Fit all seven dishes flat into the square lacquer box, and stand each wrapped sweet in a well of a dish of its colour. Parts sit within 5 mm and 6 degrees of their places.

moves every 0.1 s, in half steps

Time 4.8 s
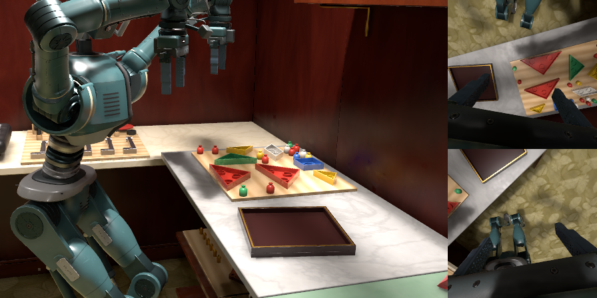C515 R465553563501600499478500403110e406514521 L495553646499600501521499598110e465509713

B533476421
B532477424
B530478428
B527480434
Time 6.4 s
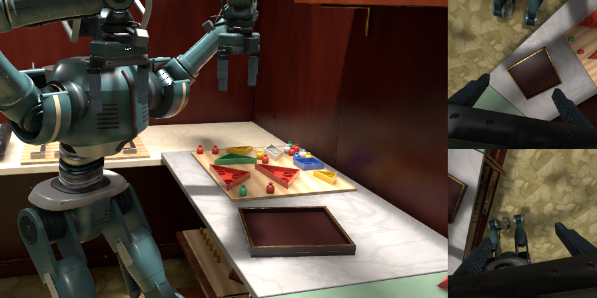C515 R444553511500600499438500421110e372514498 L506553573500600501561499579110e507509646

L517506520500498500460
L530518539500498500460
L543534557500498500460
L552554575500496500460e522538578
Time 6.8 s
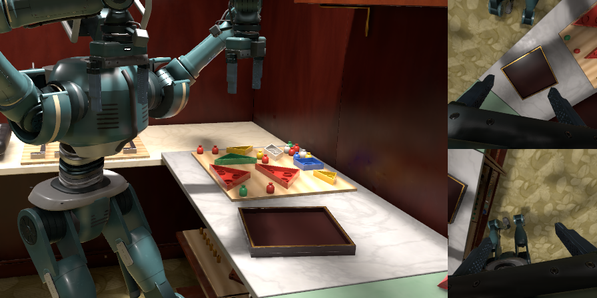C515 R444553511500600499438500421110e372514498 L511556580500600501560499580091e511513654

L556570589500494500467e520548590
L550578593500494500500e517560593
L543582595500494500500e512570594
L535582595500494500500e503574591
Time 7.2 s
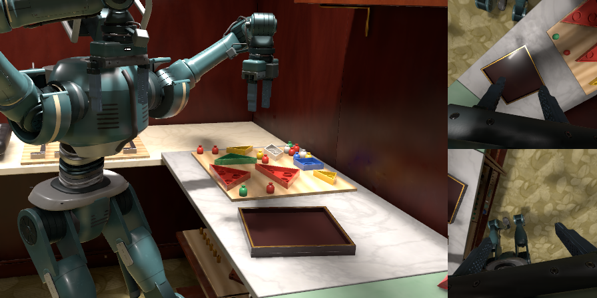C515 R444553511500600499438500421110e372514498 L522572600500600500557500582058e514526674

L528582597500494500500e495580591
L516580595
L508582595503496499500
L502582595503494499500
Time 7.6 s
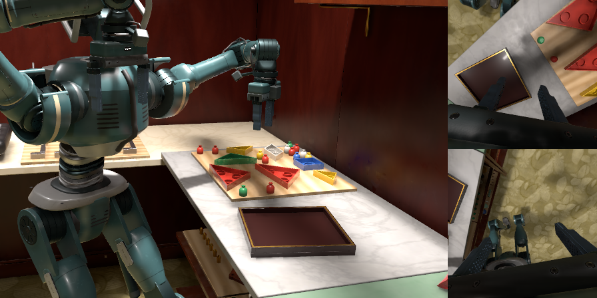C515 R444553511500600499438500421110e372514498 L525590621500600500554500584058e511545694

L493584594500494500500
L483582593500494500500
L474584595502494501500e418612567
L466584596502494501500e393584567
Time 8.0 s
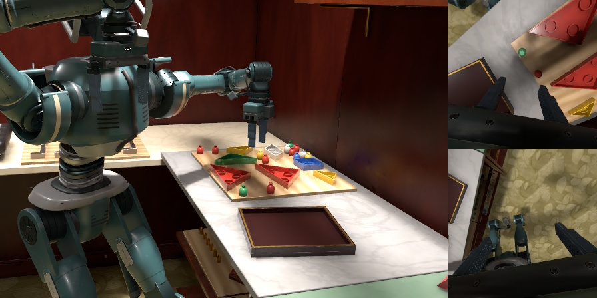C515 R444553511500600499438500421110e372514498 L522608640500600499550501586058e498571709

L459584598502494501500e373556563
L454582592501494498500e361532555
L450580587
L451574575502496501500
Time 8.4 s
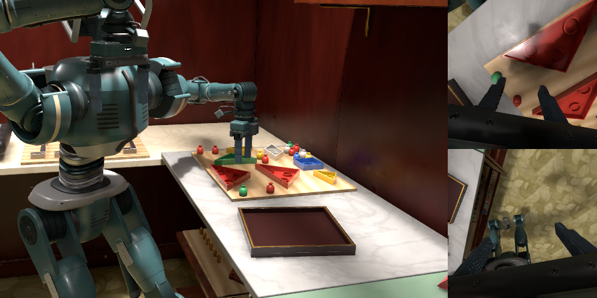C515 R444553511500600499438500421110e372514498 L512626660500600500547500588058e469580721

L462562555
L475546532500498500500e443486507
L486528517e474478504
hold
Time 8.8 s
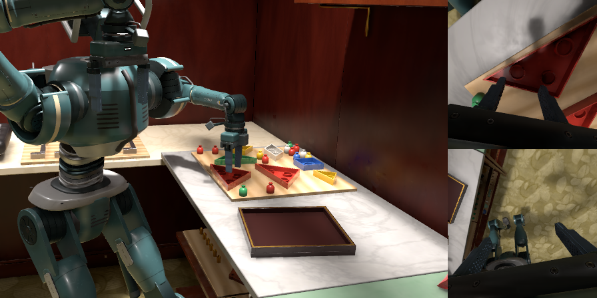C515 R444553511500600499438500421110e372514498 L506636668500600500546500589058e455578723

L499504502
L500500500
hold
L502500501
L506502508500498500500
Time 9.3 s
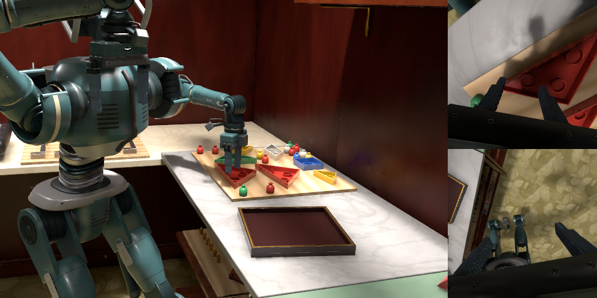C515 R444553511500600499438500421110e372514498 L506636669500600500545500589058e454578723

L512502521500496500500
L519502533500494500500
L525504541500494500500e490506497
L522504536500494500500
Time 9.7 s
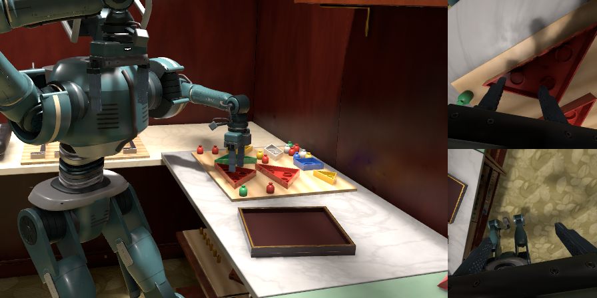C515 R444553511500600499438500421110e372514498 L510637675500600500542500591058e452578723

L517504526500494500500
L508510513
L503516505e506484502
L502524501e511474504
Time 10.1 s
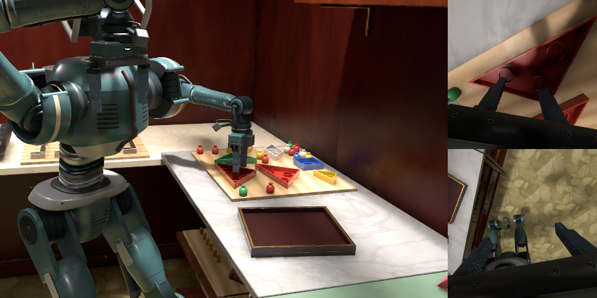C515 R444553511500600499438500421110e372514498 L512639679500600500540500592058e452577723

L502528501
L500530500
L498526499e508490500
L500518500e512480502
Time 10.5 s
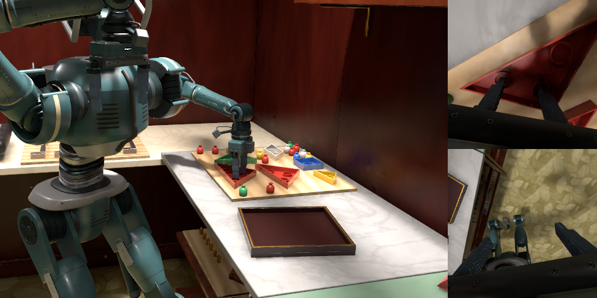C515 R444553511500600499438500421110e372514498 L512645679500600500540500592058e454574724

L500512500e510484501
Le506492500
hold
hold
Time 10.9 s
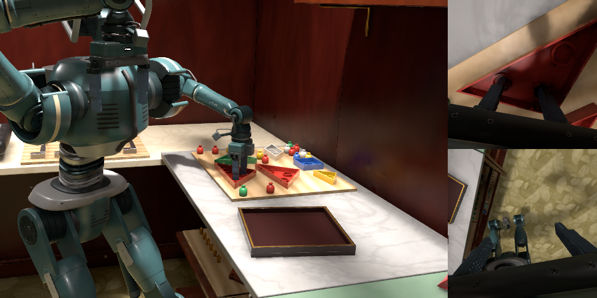C515 R444553511500600499438500421110e372514498 L512646679500600500540500592058e456571724

hold
L500500500500500500460
L500500500500500500460
L500500500500500500460
L500500500500500500460
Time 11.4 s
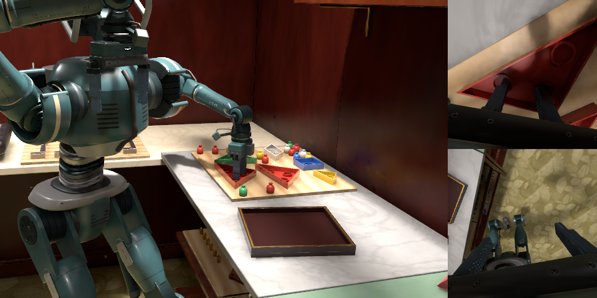C515 R444553511500600499438500421110e372514498 L512646679500600500540500592045e456571724

L500500500500500500490
L500500500500500500490
L500500500500500500490
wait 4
L500490500
L500474500
L500452500
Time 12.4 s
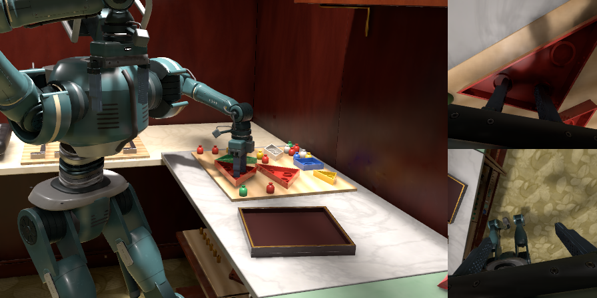C515 R444553511500600499438500421110e372514498 L512643679500600500540500592045e455571724

L500438494e494496500
L503446476500502500500e513504498
L510462455
L517480426502504501500
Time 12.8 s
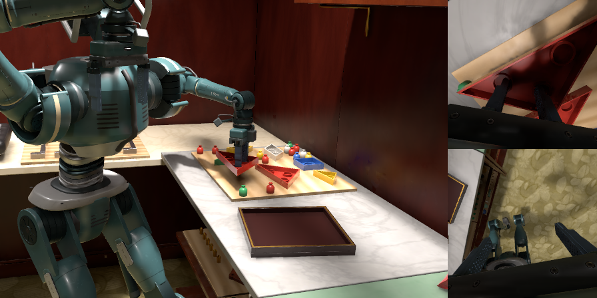C515 R444553511500600499438500421110e372514498 L513633672500600500541500591045e458571724

L521492400502506501500
L525498376500506500500
L528498366498506499500
L529498362498506499500
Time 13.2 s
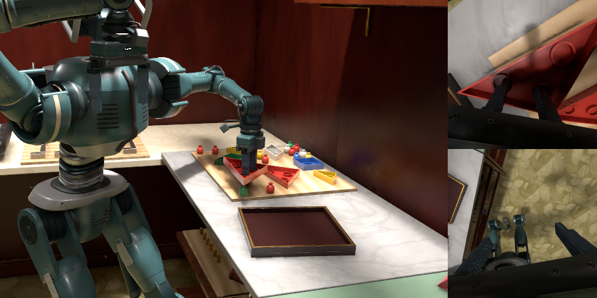C515 R444553511500600499438499421110e372514498 L519632646500600500545500589045e487568716

L529498360500508500500
L529498360500508500500
Re500500500 L530498358498506499500e614474372
L528498358498506499500e594472362
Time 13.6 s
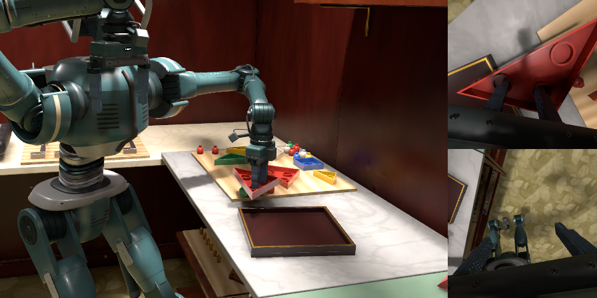C515 R444553511500600499438499421110e372514498 L525633616500600500549500587045e515563692

L530496358498506499500
L529496362500506500500
L531496363498508499500
L528498377498506499500
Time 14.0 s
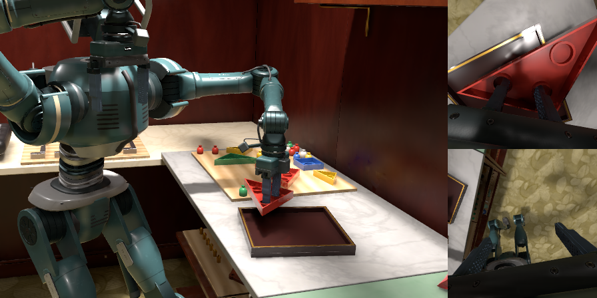C515 R444553511500600499438500421110e372515498 L531633587500600501554500584045e528560663

L522500398498506499500
L517510428
L512522456
L509524478
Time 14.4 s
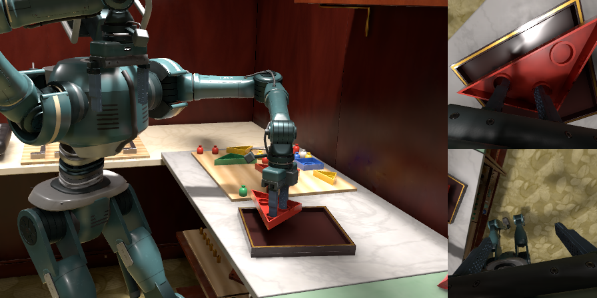C515 R444553511500600499438500421110e372515498 L534636573500600500555500583045e530562646

L504520493
L502512501
L501504503
hold
hold
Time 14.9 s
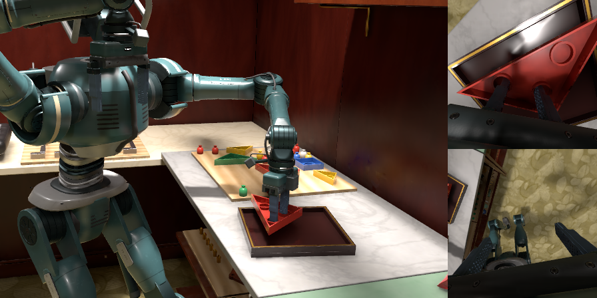C515 R444553511500600499438500421110e372515498 L534638572500600500555500583045e530563645

hold
hold
L506498494499502502500
L512498489
L512498487499502502500
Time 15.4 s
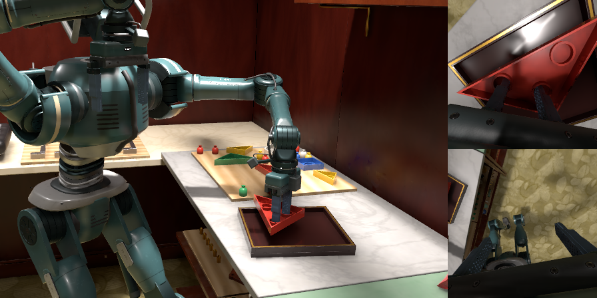C515 R444553511500600499438500421110e372515498 L536638571499600499556501583045e530563644

L512498487499502502500
hold
hold
hold
hold
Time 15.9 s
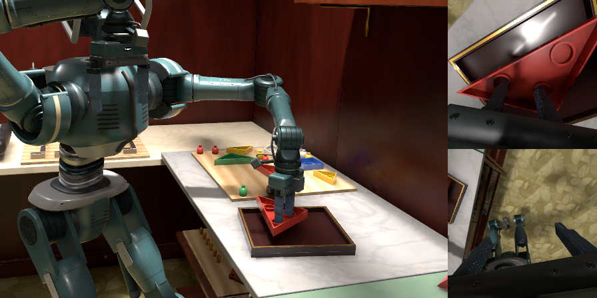C515 R444553511500600499438500421110e372515498 L537638570499600499557501582045e530564642

L490498499e500494494
L478498497500502500500e500492494
L464500495
L458500495503502499500
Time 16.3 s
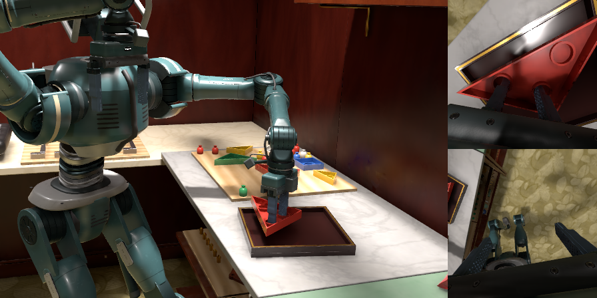C515 R444553511500600499438500421110e372514498 L532638569499600499557501582045e530563642

L459500496503502499500
L471498497
L485498500
hold
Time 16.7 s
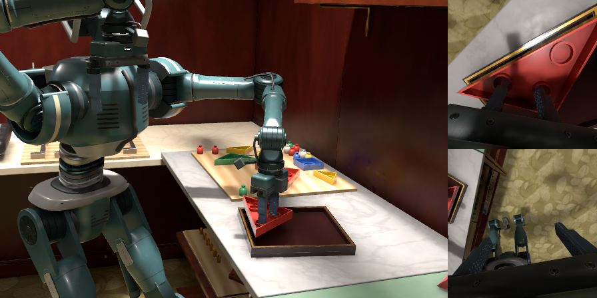C515 R444553511500600499438500421110e372514498 L527638568500600500558500581045e530563641

hold
hold
L503516499
L505530497
L504532499
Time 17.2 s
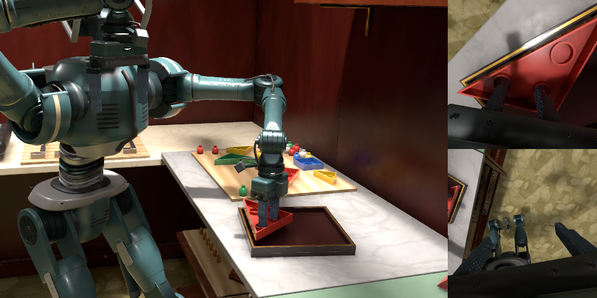C515 R444553511500600499438500421110e372514498 L527642568499600500558500581045e530564640

L500520500
L496518501501500498500
L496518501
L496514499500500500500
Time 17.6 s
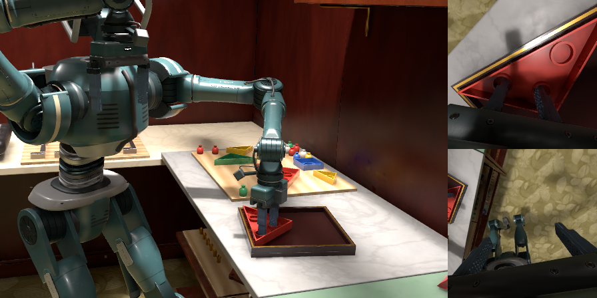C515 R444553511500600499438500421110e372514498 L527646568500600500558500581045e530566639

L498506499
hold
hold
L500502500500500500511
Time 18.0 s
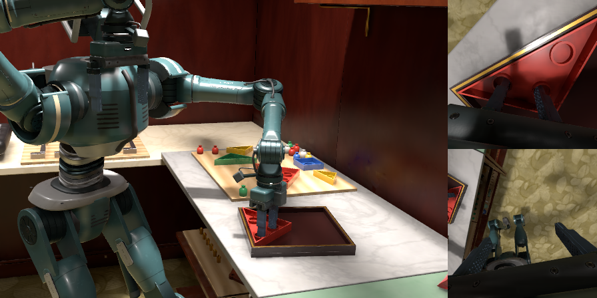C515 R444553511500600499438500421110e372514498 L527647568500600500558500581045e530567639

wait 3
L500500500
hold
hold
L500490500
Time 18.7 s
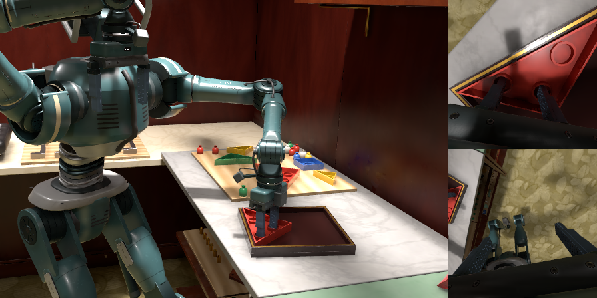C515 R444553511500600499438500421110e372514498 L527647568500600500558500581056e530567639

L499476502
L501458504500498500500
L501448509500496500503
L506456529500488500500
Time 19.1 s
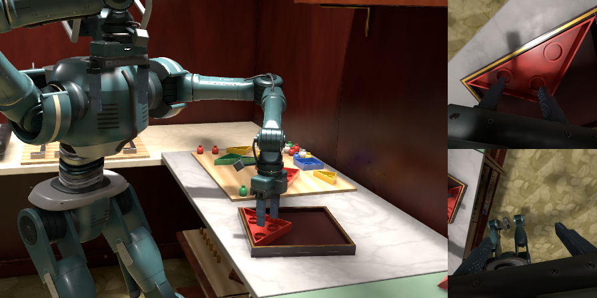C515 R444553511500600499438500421110e372514498 L527638570500600500556500583059e530563641

L512474554500480500500
L520490584500468500500e498484581
L525498608500458500500
L526500624499452502500
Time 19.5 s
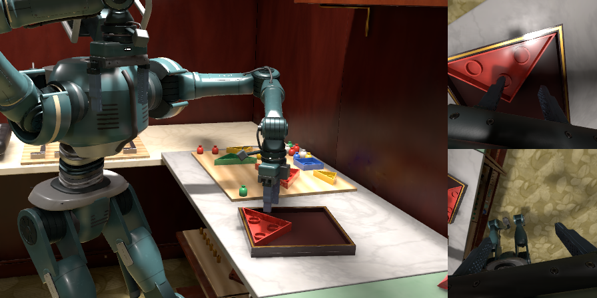C515 R444553511500600499438500421110e372514498 L531636589501600499533500594059e529560658

L527502632501448503500
L530502637501446503500
L530500637500446500500
L528500637500448500500
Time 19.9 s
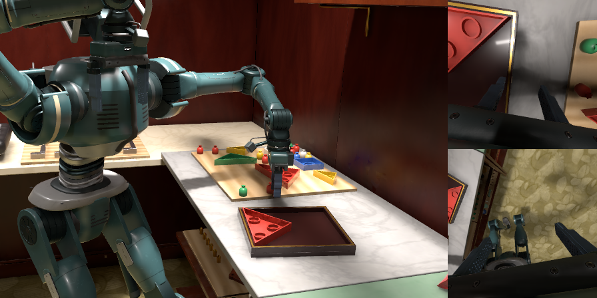C515 R444553511500600499438500421110e372514498 L537636618500600499494501600059e520563686

L529500635502448501500
L530502637502446501500
L529502635502446501500
L529500635500446500500
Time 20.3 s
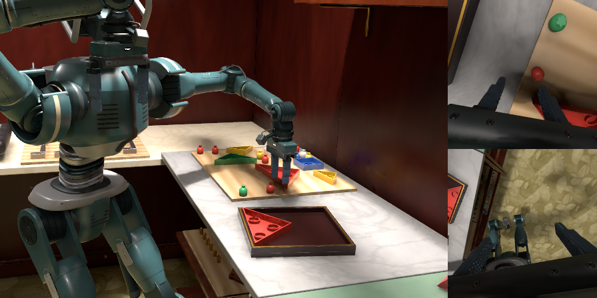C515 R444553511500600499438500421110e372514498 L543636647500600500456500590059e503566706

L529500635500448500500e424512554
L530500637502448501500e432516544
L531500635502448501500e441514534
L530502631500448500500e452510525
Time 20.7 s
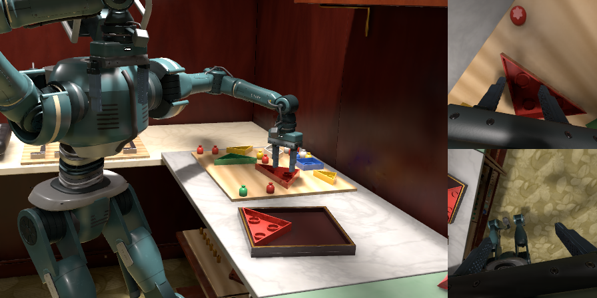C515 R444553511500600499438500421110e372515498 L549636676500600500425500566059e488568716

L527502622500452500500e465506516
L521500601500460500500e481506509
L516500576502470501500e488504505
L510506547502482501500
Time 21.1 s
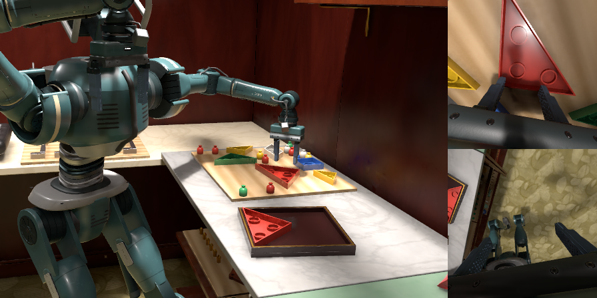C515 R444553511500600499438500421110e372514498 L553636696500600500410500544059e483570718

L507512523501492498500
L503510509501496498500
hold
hold
hold
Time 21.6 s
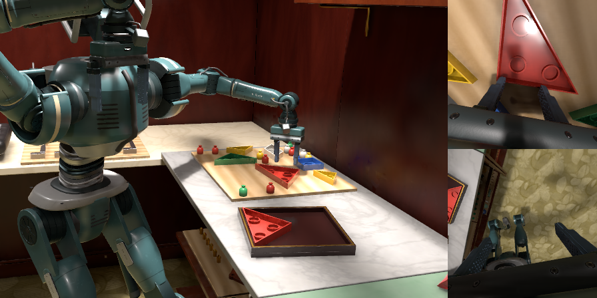C515 R444553511500600499438500421110e372514498 L553638698500600500409500541059e482570718

L493498496500502500500
L486500491
L477500486500502500500
L474500483500504500500
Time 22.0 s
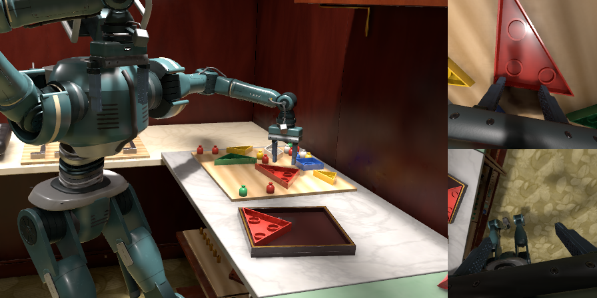C515 R444553511500600499438500421110e372514498 L551638696500600500409500542059e480570719

L475500486
L482502490
L491508495
L496514499499502502500
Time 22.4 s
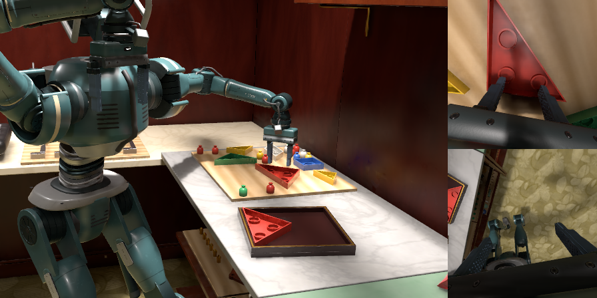C515 R444553511500600499438500421110e372514498 L547638694500600500410500544059e478570720

L500522500
L500528500
L500530500e505506497
L500526500
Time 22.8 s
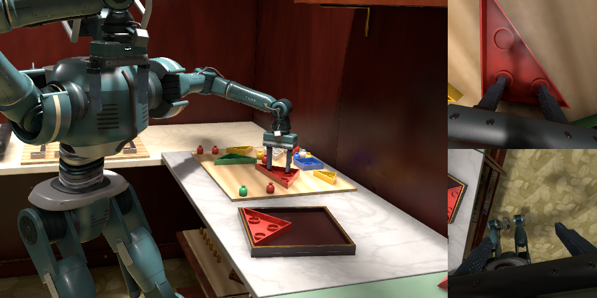C515 R444553511500600499438500421110e372514498 L547644694499600500410499544059e479570719

L502518501
L500512500
L500506500
hold
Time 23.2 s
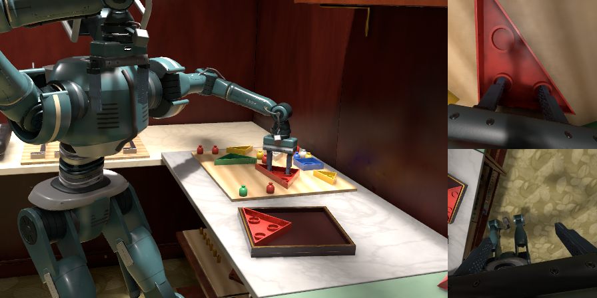C515 R444553511500600499438500421110e372514498 L547647694500600500410500544059e480570719

hold
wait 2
L500500500500500500460
L500500500500500500460
L500500500500500500460
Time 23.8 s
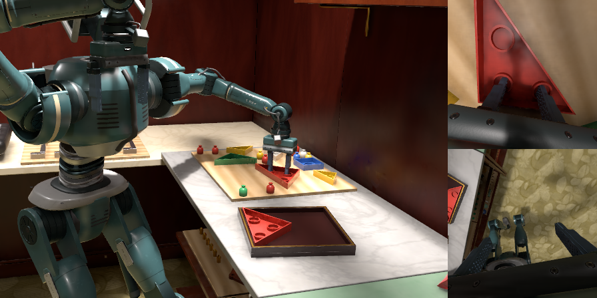C515 R444553511500600499438500421110e372514498 L547647694500600500410500544047e480570719

L500500500500500500460
L500500500500500500490
L500500500500500500490
L500500500500500500490
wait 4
L500488500
L500474500
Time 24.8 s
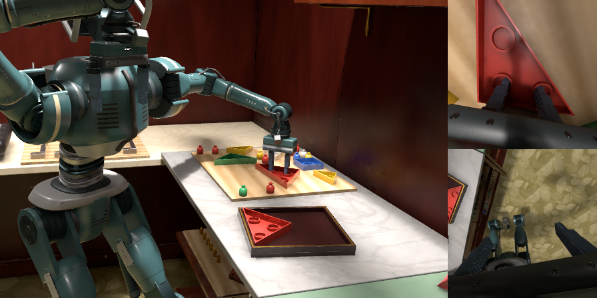C515 R444553511500600499438500421110e372514498 L547646694499600500410500544045e480570719

L500456500
L498444499
L498450499
L500464500e493506502
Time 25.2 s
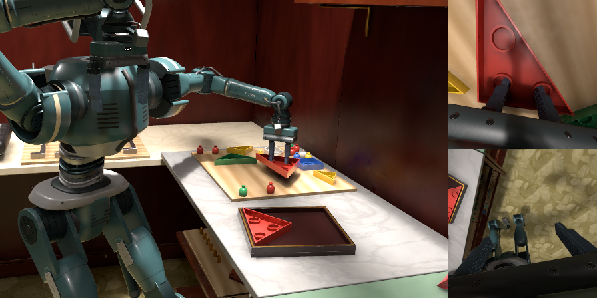C515 R444553511500600499438500421110e372514498 L547636694500600500410500544045e477569720

L502480501
hold
hold
hold
B498503498
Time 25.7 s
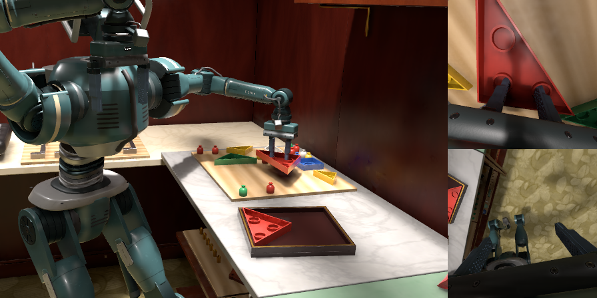C515 R444553511500600499438500421110e372514498 L547634694500600500410500544045e477570720

B495509490
L500500500 B492517482
B490521477
B491519480
